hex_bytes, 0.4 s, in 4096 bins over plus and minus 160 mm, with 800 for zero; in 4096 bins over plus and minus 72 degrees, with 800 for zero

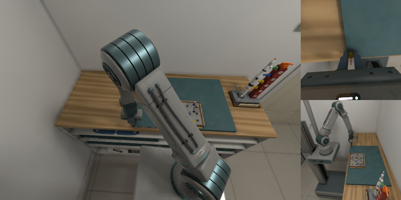R -100 723 346, 0 100 0, 100 0 -6, 14. Base. Camera 756, 0 82 58, 100 0 0

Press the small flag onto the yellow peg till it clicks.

80180A75C800800800FFF800800800
